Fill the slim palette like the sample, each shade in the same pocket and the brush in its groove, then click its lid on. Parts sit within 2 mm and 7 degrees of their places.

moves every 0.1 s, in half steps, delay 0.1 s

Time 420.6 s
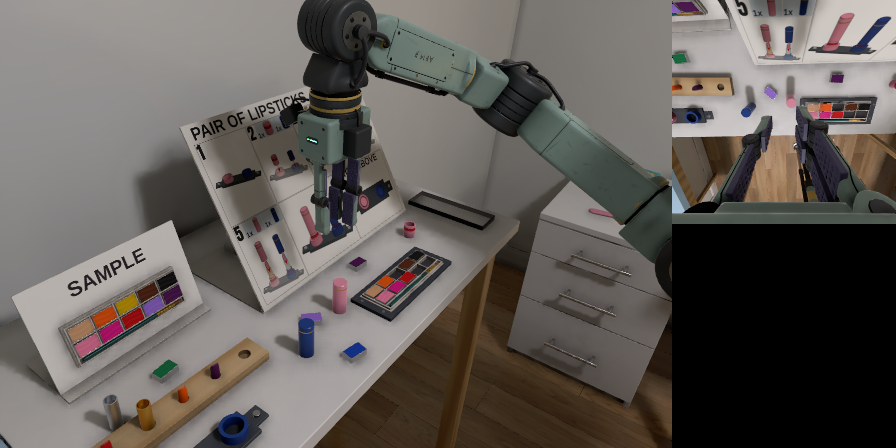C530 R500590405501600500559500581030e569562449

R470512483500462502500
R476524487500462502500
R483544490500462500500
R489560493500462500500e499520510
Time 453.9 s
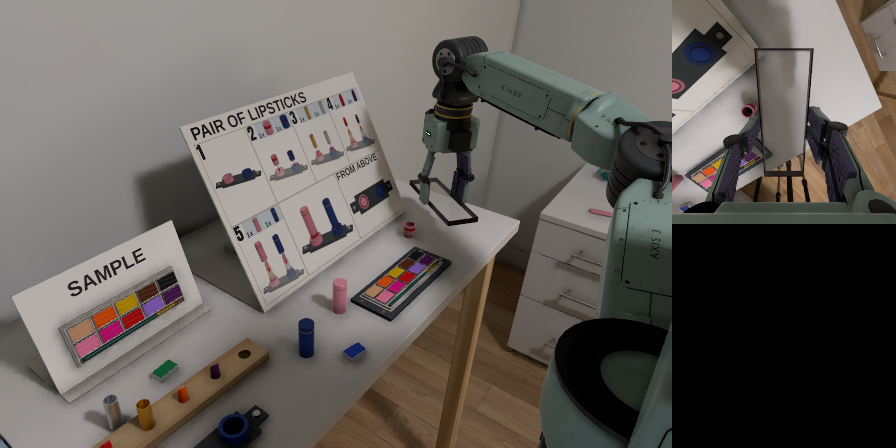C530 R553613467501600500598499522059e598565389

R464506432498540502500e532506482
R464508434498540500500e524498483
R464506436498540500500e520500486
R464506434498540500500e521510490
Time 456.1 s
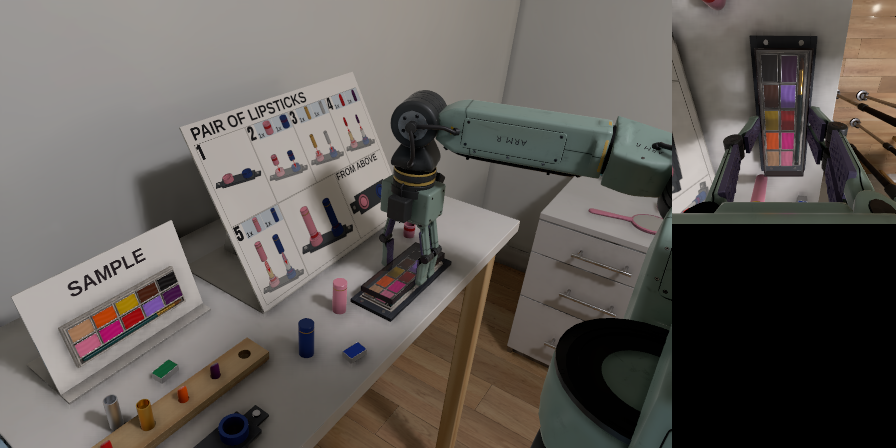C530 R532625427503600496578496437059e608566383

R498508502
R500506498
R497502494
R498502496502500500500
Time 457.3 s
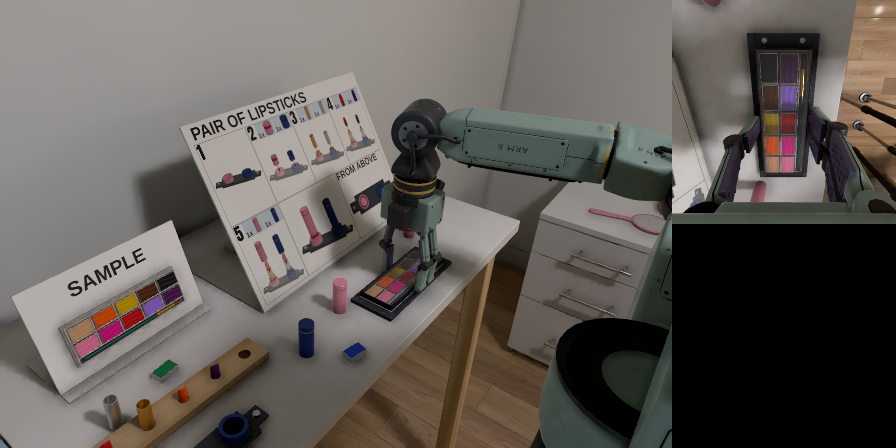C530 R533627427501600501578500437059e611567382

hold
hold
hold
R500500502
hold
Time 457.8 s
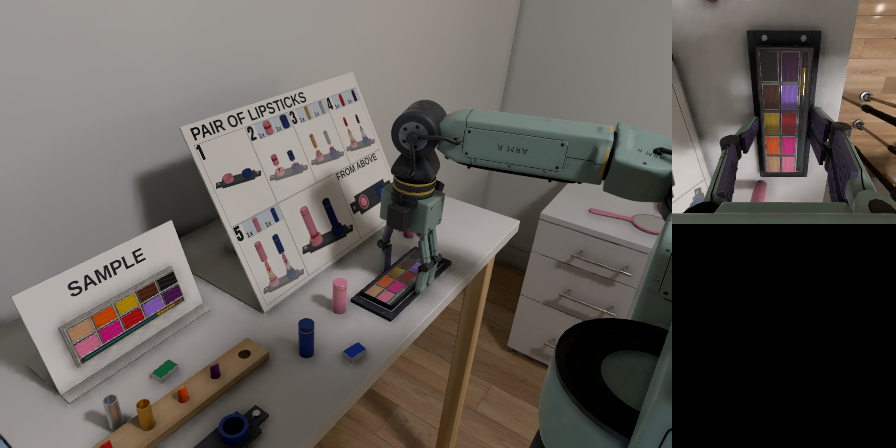C530 R532627427500600500578500437064e611567382

hold
hold
R500486498
R500476498500500500488
R500478500
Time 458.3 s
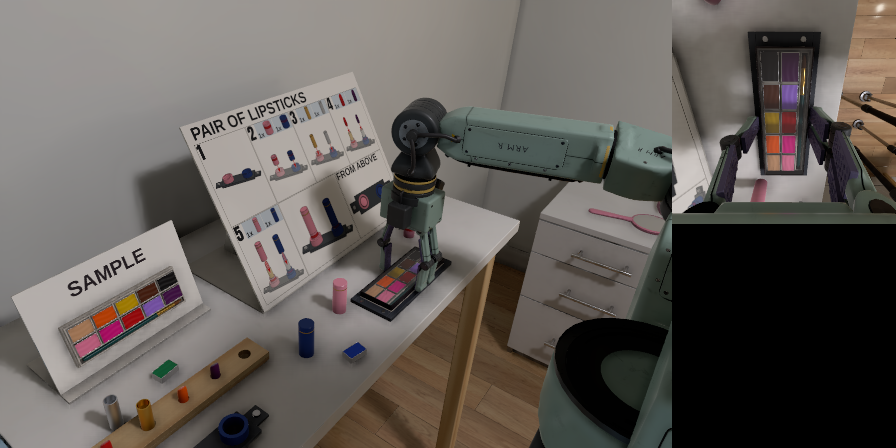C530 R532626427500600500578500437064e611567382

R500492500500500498480
R500500500
R500502500500500500500
R500506500
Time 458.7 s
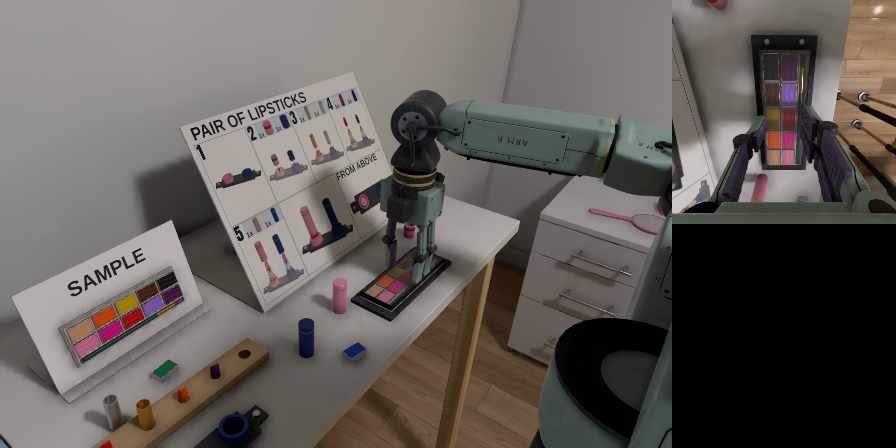C530 R532624427501600500578500437044e610565381

R500510500
R500510500
R500504500
hold
hold
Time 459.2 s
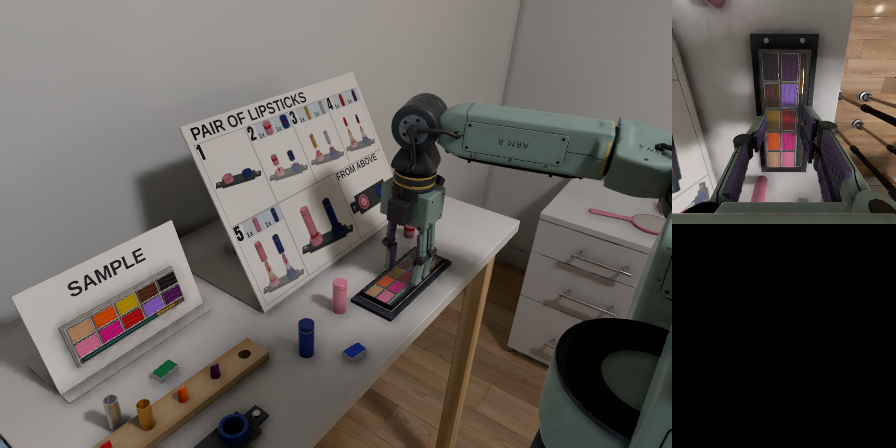C530 R532625427500600500578500437044e610566381

R500512500
R500518500
R500526500
R500530500
R500532500
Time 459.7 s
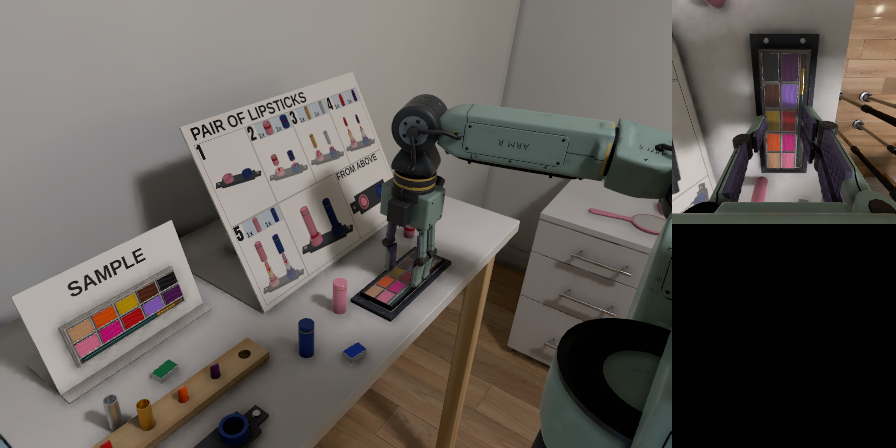C530 R532625427500600501578500437045e610566382

hold
hold
R500506500
R500478500500500500509
R500438498e498494498
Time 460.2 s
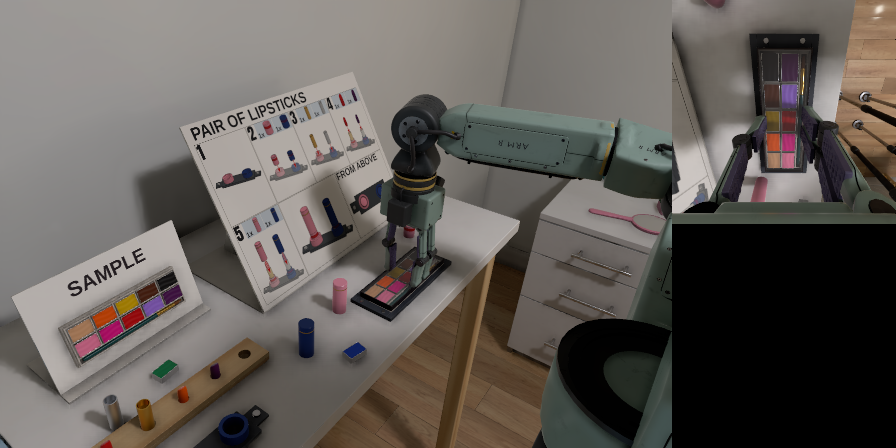C530 R532625427500600500578500437044e610566382

R500404498500500500516e494496503
R500410500500500500500e490488503
R500430502
R500464500
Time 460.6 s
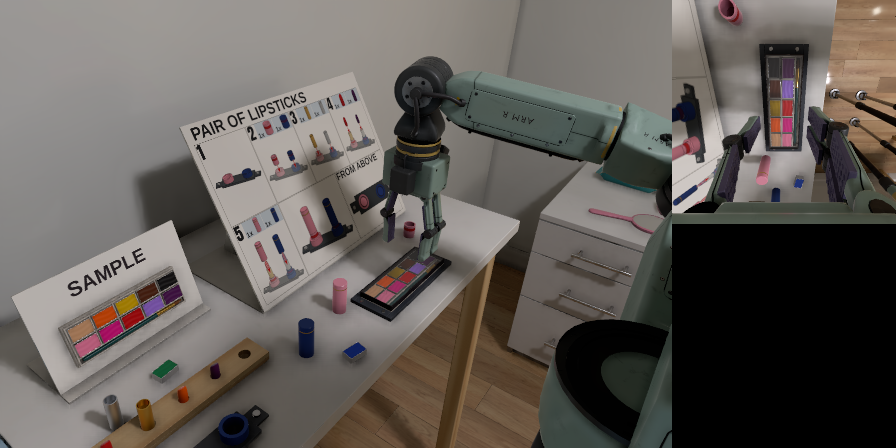C530 R532610427500600500578500437060e609564381

hold
hold
R500502500
hold
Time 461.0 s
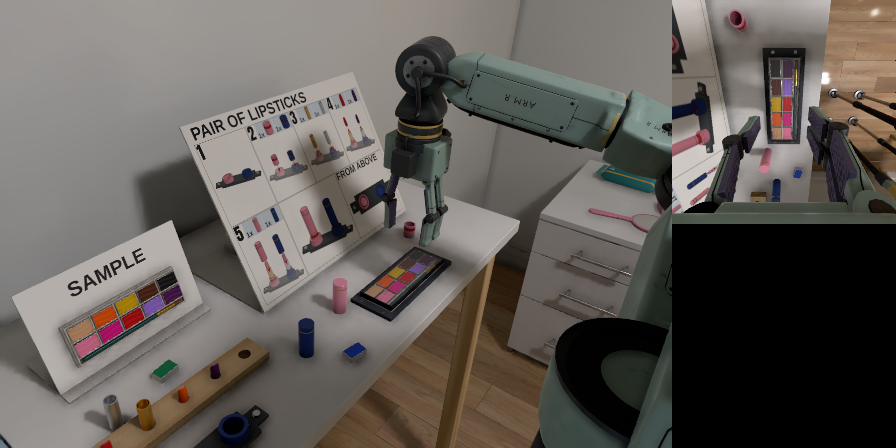C530 R532605427501600500578500437060e608562381

hold
hold
hold
hold
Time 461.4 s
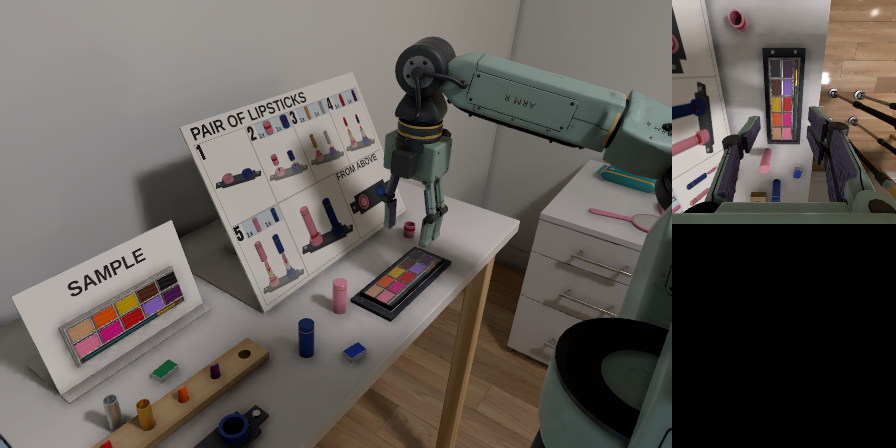C530 R532606427501600500578500437060e608562381

hold
hold
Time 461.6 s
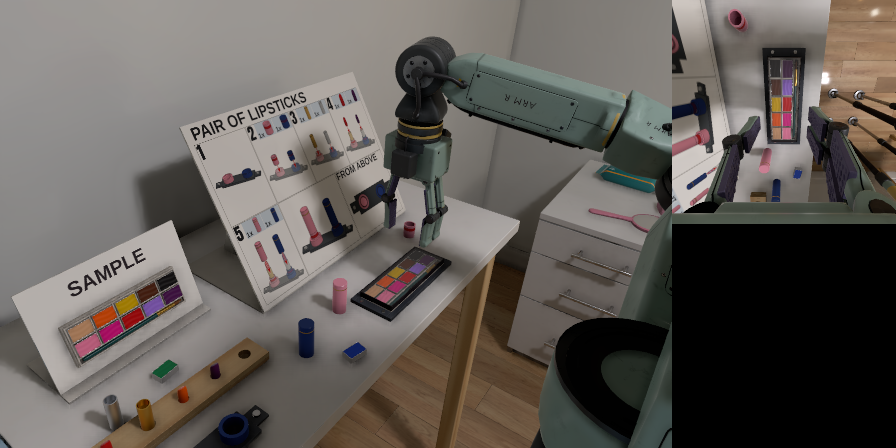C530 R532606427501600500578500437060e608562381

hold
hold
hold
hold
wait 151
done
